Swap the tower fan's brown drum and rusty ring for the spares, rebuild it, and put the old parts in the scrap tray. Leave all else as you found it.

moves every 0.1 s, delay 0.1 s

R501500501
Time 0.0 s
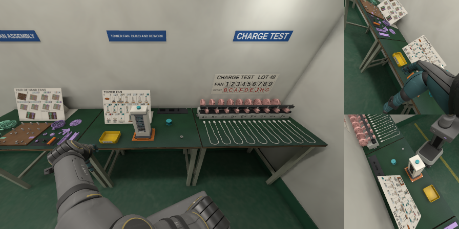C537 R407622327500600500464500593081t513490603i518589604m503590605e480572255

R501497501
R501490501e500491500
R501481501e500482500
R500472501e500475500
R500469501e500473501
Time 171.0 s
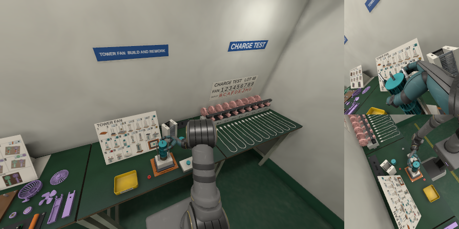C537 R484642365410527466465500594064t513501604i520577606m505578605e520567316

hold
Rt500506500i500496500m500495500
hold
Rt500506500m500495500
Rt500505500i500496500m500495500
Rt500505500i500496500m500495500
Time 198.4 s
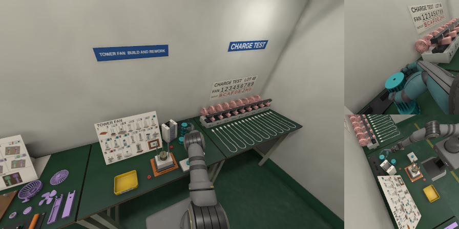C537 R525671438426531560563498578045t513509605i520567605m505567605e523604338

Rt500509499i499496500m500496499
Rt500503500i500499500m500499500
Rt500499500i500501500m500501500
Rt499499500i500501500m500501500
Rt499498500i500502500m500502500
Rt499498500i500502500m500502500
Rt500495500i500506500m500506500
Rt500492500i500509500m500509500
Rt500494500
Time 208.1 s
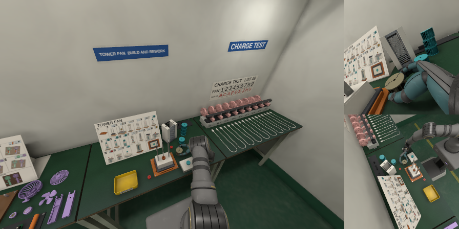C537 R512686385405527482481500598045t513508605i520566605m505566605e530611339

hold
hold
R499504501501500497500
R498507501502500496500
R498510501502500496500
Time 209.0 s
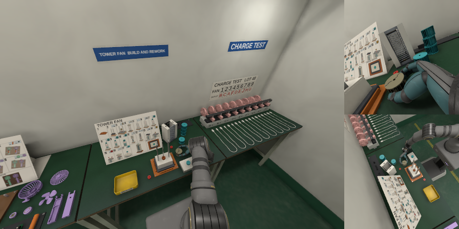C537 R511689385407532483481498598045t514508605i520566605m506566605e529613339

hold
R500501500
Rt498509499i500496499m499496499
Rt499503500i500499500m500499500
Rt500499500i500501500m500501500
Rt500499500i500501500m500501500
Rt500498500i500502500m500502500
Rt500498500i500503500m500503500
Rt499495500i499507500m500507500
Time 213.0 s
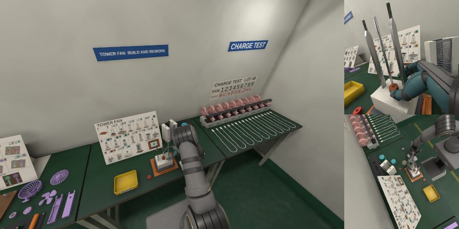C537 R487671366419550469457484589035t513516605i520563605m506563605e511587331

R490506496
R491505496
R494504497
R497502499
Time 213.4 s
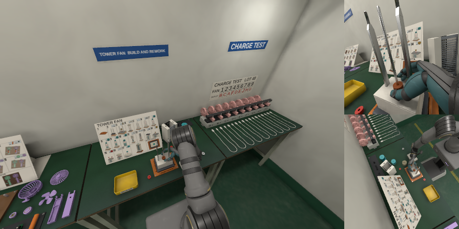C537 R484674364419550469457486589035t513516605i520563605m506563605e509587331

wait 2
Rt498503499i500497500m500498500
Rt498505499i500495500m500496500
Rt498505500
Ri500495500m500496500
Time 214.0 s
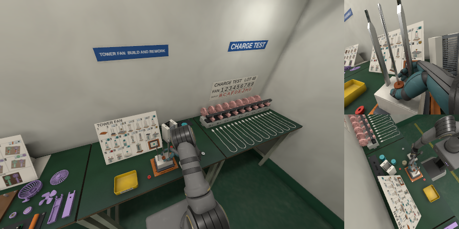C537 R483674364419550469457486589029t514519604i520560605m506561605e509588331

Rt499503500i500496500m500495500
Rt499503500
Rm499499500
Rt500509498i500496499m499496499
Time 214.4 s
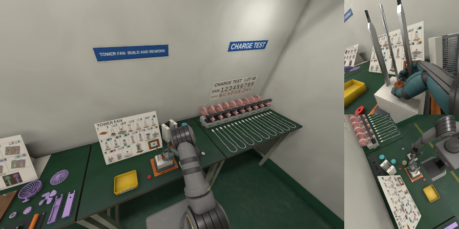C537 R483674364419550469457485589022t514522605i520556605m506558605e509588331

Rt500514496i499494498m499494498
Rt501515495i499494498m499493497
Ri499495499m499491497
R500500501500500500500t500510497m499490497
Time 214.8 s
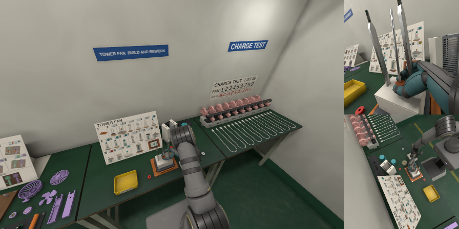C537 R483674364419550469457485589013t514528603i519550603m506558605e509588331

hold
Rt499510497
Rt499509498m500492498
R501499500t498507498i501500500m500493498
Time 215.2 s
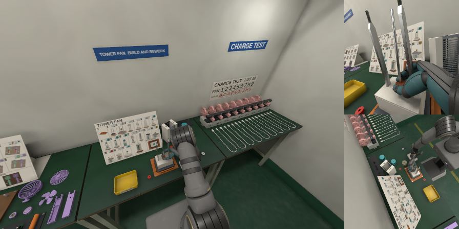C537 R483674364419550469457485589012t514528603i519548604m505557605e509588331

R501498500t498505499i501501501m500494499
R500495501t498501500i501503501m500496499
R500493501t498499500i500504501m500497499
R500493501
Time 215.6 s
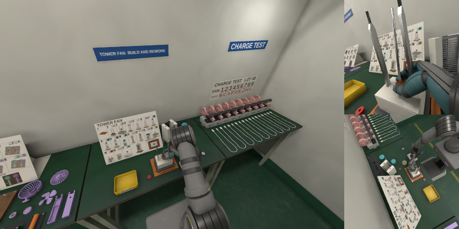C537 R483673364419550469457485589015t513526604i520550604m506557606e509586330

R500495500
R500497500
Rt500501500m500499500
hold
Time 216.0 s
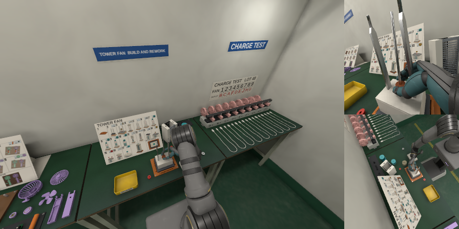C537 R483671364419550469457485589017t512525604i519552605m506557605e509585330

Rt501501500
hold
hold
R500497500503500497500
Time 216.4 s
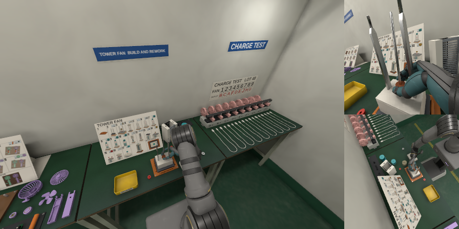C537 R483671364419550469457485589018t513524604i519552605m506557605e509585330

R499493499506500494500
R499487499507500493500
R500481499505500495500
R500469500503499497500t500499500i501502500m500499500e497474480
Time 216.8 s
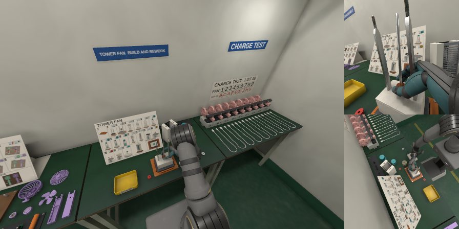C537 R483669364422556472456483588017t513525604i519553605m506556605e508582327

R500458500e500469474
R500449500e503465468
R500446500
R501445500
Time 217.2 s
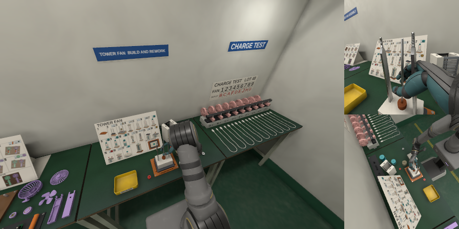C537 R483654364424559473455482587018t513524604i520554605m506555605e508568316

R500446501
R500446501
R500448501
R503455502
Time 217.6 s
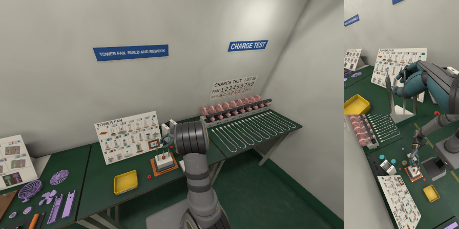C537 R483635364424559473455482587018t513524604i520554605m506555605e513558302

R506465504500501501500
R518475512499503502500
R529485520497505503500
R536501525497506503500
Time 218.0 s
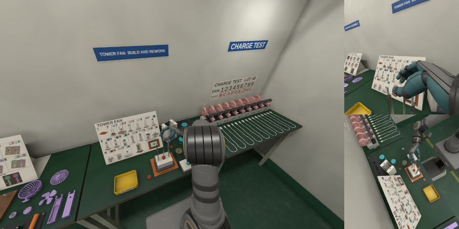C537 R485624365423558474456482588018t513524604i520554605m506555605e516556297

R535518525497506503500
R530538522498506503500e494527545
R526553519498505502500e495534550
R522563515499504502500e498540550
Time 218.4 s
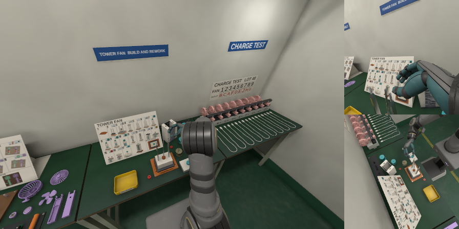C537 R498630375419554478464483592018t513524604i520554605m506555605e515564313

R520566513499504502500e504544547
R519567512499504502500e508547543
R518566512499504501500e512550538
R518566513499504501500e515552533
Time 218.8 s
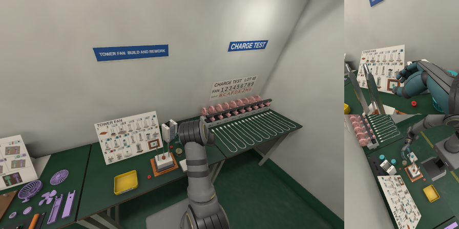C537 R505653379417552480468484593018t513524604i520554605m506555605e517581328

R517564512499504501500e516554528
R514553509499503501500
R509540506
R505524503
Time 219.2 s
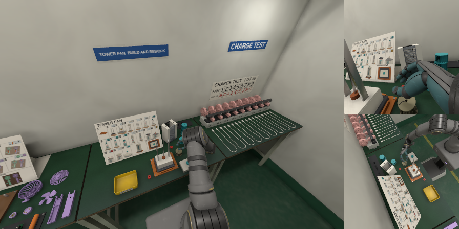C537 R510674383415550482472485595018t513524604i520554605m506555605e522597336

R502512502500501500500
R501504501
hold
hold
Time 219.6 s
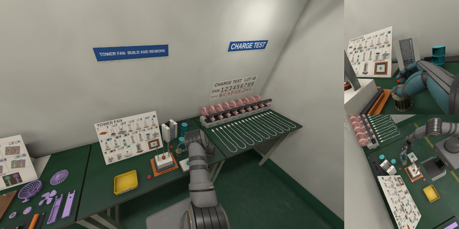C537 R511679384415550483472485595018t513524604i520554605m506555605e524600337

hold
hold
R497486498t500494500i500506500m500506500
R495471495500499500500t500492500i500509500m500508500
R490454492500497500500
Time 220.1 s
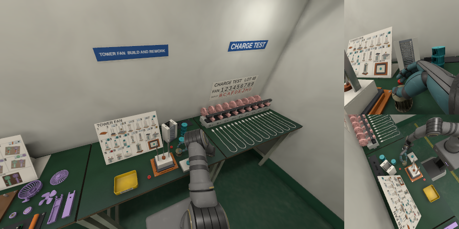C537 R511675383415550483472485595027t513520604i520559605m506560605e523596336

R487443490500496500500t500496500
R485437488500496500500e484452474
R485435487500496500500
R483435486500495500500
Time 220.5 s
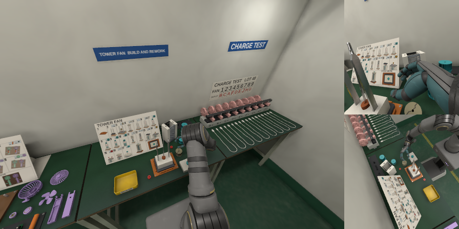C537 R506654379416550480469485594035t513516604i520563605m506563605e518580328

R482435485500494501500
R480437483499494501500
R478441481499493501500
R477450481500493500500
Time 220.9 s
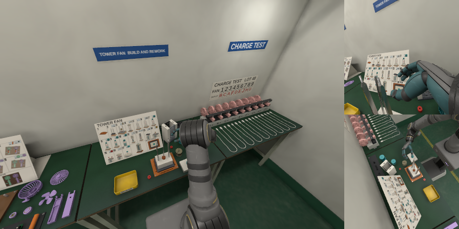C537 R499632373417550474462485592035t513516604i520563605m506563605e516565313

R479463483500493500500
R484487487
R490510492e493503503
R495536497
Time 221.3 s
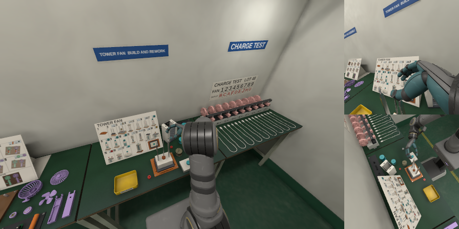C537 R493624368419550470457485589035t513516604i520563605m506563605e516559305

R498553499
R500564500
R501567500
R501568500
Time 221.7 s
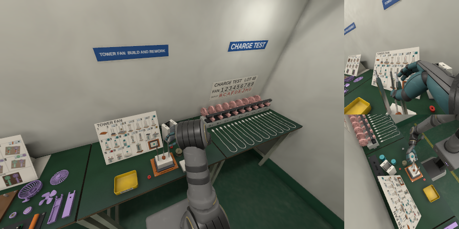C537 R493645368419550469457485589035t513516604i520563605m506563605e513570318

R500565500
R500555500e498540529
R500541500
R500524500
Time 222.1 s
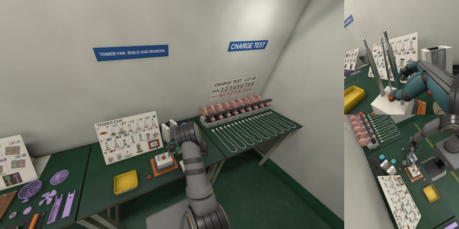C537 R492665368419550469457485589035t513516604i520563605m506563605e512584329

R500512500
hold
hold
hold
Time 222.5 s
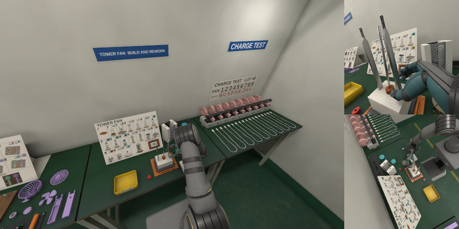C537 R492668368419550469457485589035t513516604i520563605m506563605e512586331

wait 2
R494504498
R488509496500499500500
R485511495
R486509495
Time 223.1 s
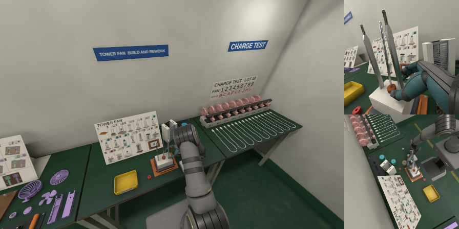C537 R489671367419550469456485589035t513516604i520563605m506563605e511587331

R488507496
R490506496
R491506497
R491506497
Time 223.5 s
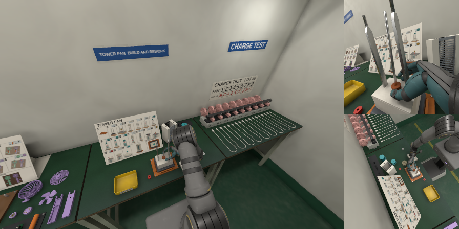C537 R485673365419550468456485589035t513516604i520563605m506563605e509588331

hold
R497502499
Rt498499500
Rt497499500
hold
Rt497502500i500498500m500497500
Rt498504500i500496500m500495500
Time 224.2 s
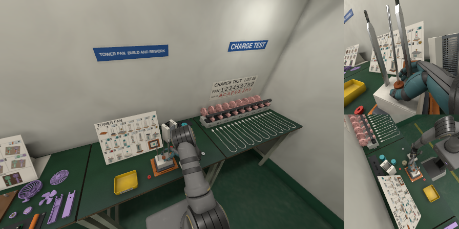C537 R484674365419550468456485589034t515516604i520563605m506563605e509588331

R500500500i500496500
Rt498504500i500496500m499495500
Rt498504500i500496500m499494500
Rt499504500i500496500
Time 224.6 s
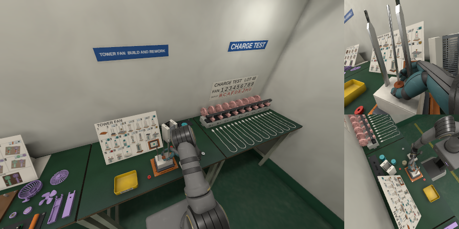C537 R484674365419550468456485589026t514520604i520559605m506560606e509588331

Rt499500500i500501500m500498499
Rt500505499i499499500m499496498
Rt500511497i499497499m499494497
Rt501515495i499494498m499492497
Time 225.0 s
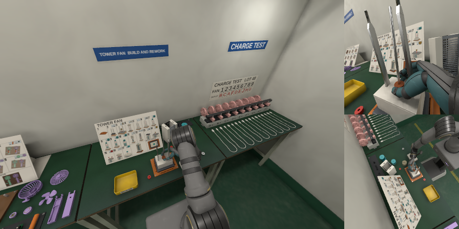C537 R484674365419550469456485589021t513523604i520557605m506558605e509588331

hold
Ri500496499m499491497
Rt499510497
hold
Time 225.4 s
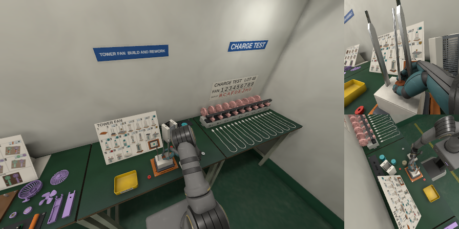C537 R484674364419550468456485589014t515527603i519551603m505557605e509588331

Rm500490497
R501500501
R501498501
R500495501
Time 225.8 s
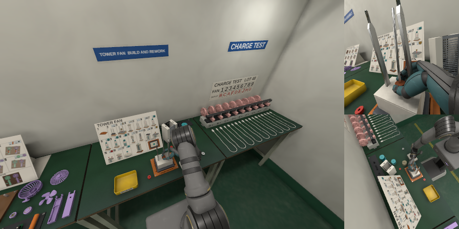C537 R484674364419550468456485589014t515527603i519550603m506557605e509588331

R500493501t498509498i500500501
R500493500t497504499i500502501m499494498
R501495500t497502500i500503501m499495499
hold
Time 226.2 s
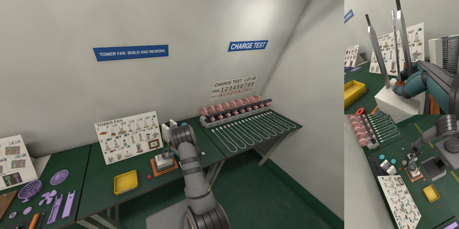C537 R484672364419550469456485589015t513526604i519551604m505557605e509586330

Rt499504499m500495499
R500499500t500506498
hold
hold
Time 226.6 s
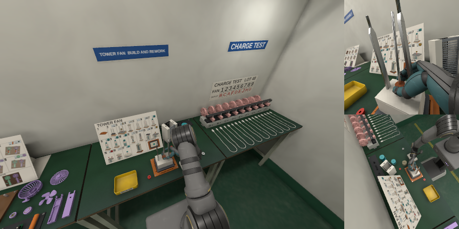C537 R484671364419550469456485589017t512525604i519553604m505556605e509586330

hold
R500496500504500499500
R500491499507500497500
R500479499
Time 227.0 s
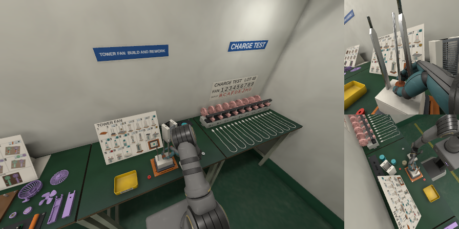C537 R484670364420552470456483588017t513525604i519553604m505556606e509584329

R500468500t500505499m500494498e497474482
R501458500501500500500e499469476
R500452500t500507499i500499500m500493498e501466472
R500449500t501508499i500498500
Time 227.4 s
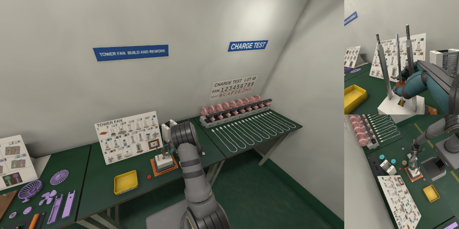C537 R484657364421554472456481588012t513528603i519553604m505553604e508574321

R500448500500500500500t501508498i500497500m500496499
R501448500t500493501i501502501m500504501
R500448500t499491502
R500450501
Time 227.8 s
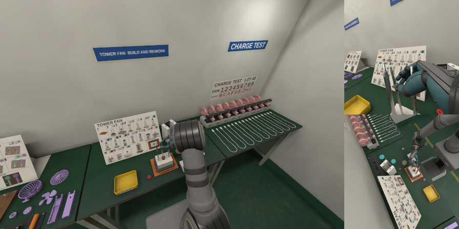C537 R484639364421554472456481588012t513528603i520553605m505553604e512563309

R500465501
R500481501i500501500
hold
hold
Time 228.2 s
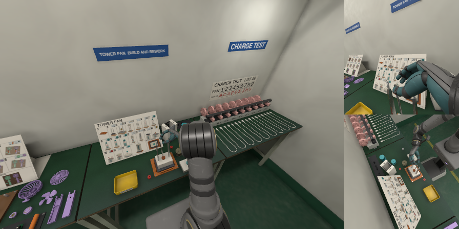C537 R484630364421554472456481588018t512524604i520554605m505554605e514558303

R501500500
R501498501t500497500i500504500m500504500
R504492502499500500500t500492500i500509500m500509500
R509486504498500501500
R518487506497501502500
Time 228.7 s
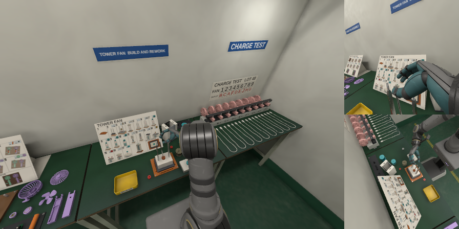C537 R485628365421554472456481588031t512518605i520562605m505561605e515558302

R523494508495501502500
R522509508495501502500
R516523506
R509540504
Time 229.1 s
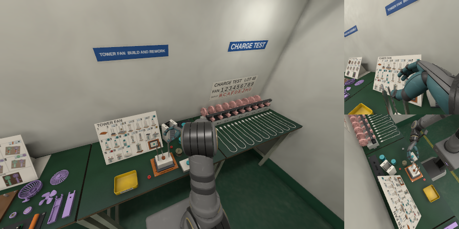C537 R492629367419551470457485589034t512516604i520563605m505563605e515560307

R503551502
R501559501
R500561500e493538539
R500561500
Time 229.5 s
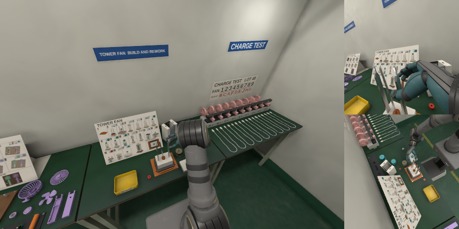C537 R493648368419550470457485589034t512516604i520563605m505563605e514571320

R500558500500500500500
R500547500
R500534500
R500519500
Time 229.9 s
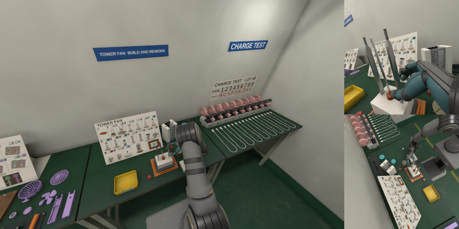C537 R493665367419550469457485589034t512516604i520563605m505563605e513582328

R501510500
hold
hold
hold
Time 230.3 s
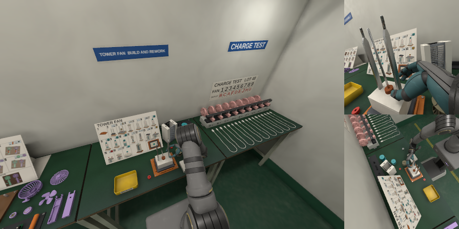C537 R493668367419550470457485589034t512516604i520563605m505563605e514585331

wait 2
R492504497
R485509495
R482511494500499500500
R485509495
R488507496
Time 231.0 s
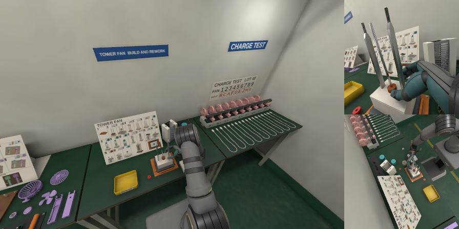C537 R488671366419550469457485589034t512516604i520563605m505563605e512586331

R489507496
R490506496
R491506497
R494504498
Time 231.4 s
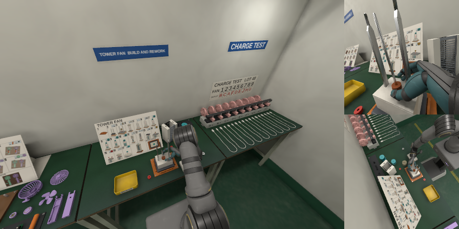C537 R484674365419550469457485589034t513516604i520563605m505563605e510587331

Rt499499500
hold
R499501499t497498500m500500501
hold
Rt496498500
Rt497501500i500497500m500497500
